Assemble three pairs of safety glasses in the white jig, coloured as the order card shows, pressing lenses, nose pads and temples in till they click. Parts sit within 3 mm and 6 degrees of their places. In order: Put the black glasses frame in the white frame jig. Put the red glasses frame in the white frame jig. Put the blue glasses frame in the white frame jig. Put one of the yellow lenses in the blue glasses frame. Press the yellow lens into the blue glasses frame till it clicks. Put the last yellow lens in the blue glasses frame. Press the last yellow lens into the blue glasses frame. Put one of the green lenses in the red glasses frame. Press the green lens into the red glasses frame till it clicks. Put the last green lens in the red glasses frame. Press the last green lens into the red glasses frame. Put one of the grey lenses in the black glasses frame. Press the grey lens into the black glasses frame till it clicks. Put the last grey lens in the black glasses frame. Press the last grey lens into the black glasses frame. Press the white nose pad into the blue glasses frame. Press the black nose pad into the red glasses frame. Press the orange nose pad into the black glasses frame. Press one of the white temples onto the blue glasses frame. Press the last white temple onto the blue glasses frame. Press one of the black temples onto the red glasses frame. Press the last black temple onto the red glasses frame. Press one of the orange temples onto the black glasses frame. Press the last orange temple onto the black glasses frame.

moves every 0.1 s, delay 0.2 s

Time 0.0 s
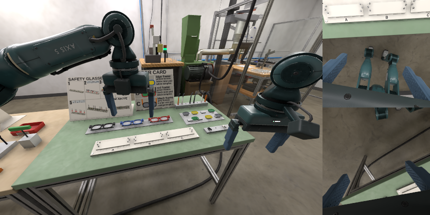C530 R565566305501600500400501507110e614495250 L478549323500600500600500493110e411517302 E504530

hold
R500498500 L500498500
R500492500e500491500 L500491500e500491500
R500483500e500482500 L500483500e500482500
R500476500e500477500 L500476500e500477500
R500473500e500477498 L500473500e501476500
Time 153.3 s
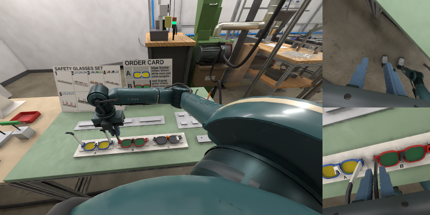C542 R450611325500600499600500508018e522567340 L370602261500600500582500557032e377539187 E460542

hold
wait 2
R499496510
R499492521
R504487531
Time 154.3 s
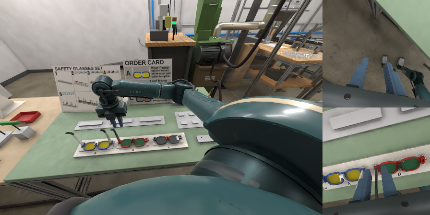C542 R452606337500600499600500508020e525563343 L370602261500600500582500557032e377539187 E460542

R548494528501499500500
R551496525
R551497523
R551497523
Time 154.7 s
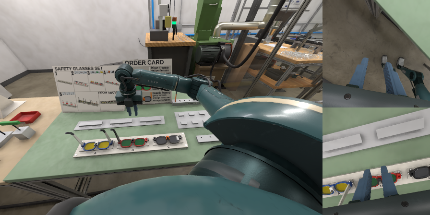C542 R470602350500600499600500508020e543560346 L370602261500600500582500557032e377539187 E460542

R551497524
R551497524
R550497523
R551497523
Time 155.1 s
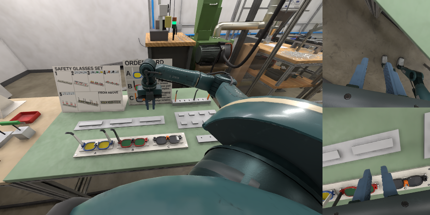C542 R489601359500600499600500509020e564556343 L370602261500600500582500557032e377539187 E460542

R552497524501500500500
R552497524
R551497524
R550497523500499500500
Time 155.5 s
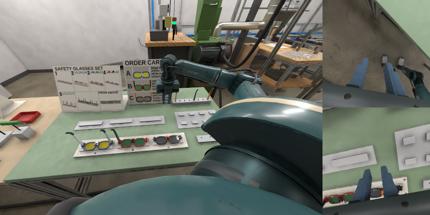C542 R511599368500600499600500509020e580551337 L370602261500600500582500557032e377539187 E460542

R551497524
R551497524
R550497525
R548497529501500500500
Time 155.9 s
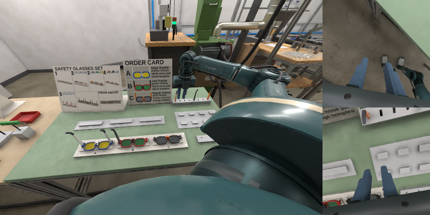C542 R535598379500600499600500510020e592546330 L370602261500600500582500557032e377539187 E460542

R545498533
R540498540501500499500
R531499544
R518500541
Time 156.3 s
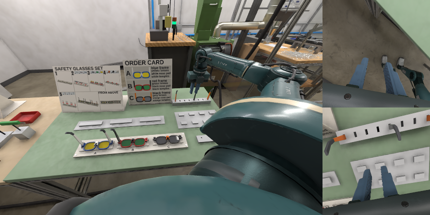C542 R556596391499600500600501510020e595544327 L370602261500600500582500557032e377539187 E460542

R507501532
R501500518
R499500506
hold
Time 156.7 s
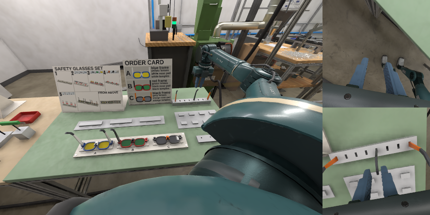C542 R565596406500600499600501510020e585548335 L370602261500600500582500557032e377539187 E460542

hold
R499512500501501500500
R499525499
R500534499500502500500
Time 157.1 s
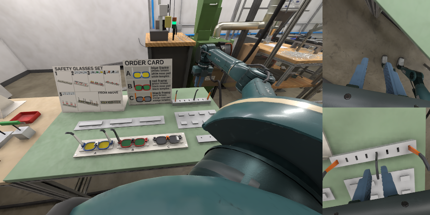C542 R565596408500600500600500510020e583548336 L370602261500600500582500557032e377539187 E460542

R500536500
R499530500
R499521500
R500511500
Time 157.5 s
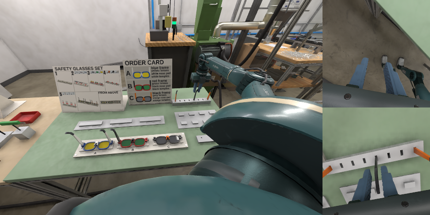C542 R565609408501600500600499508020e584551335 L370602261500600500582500557032e377539187 E460542

hold
hold
R500499500500500500480
hold
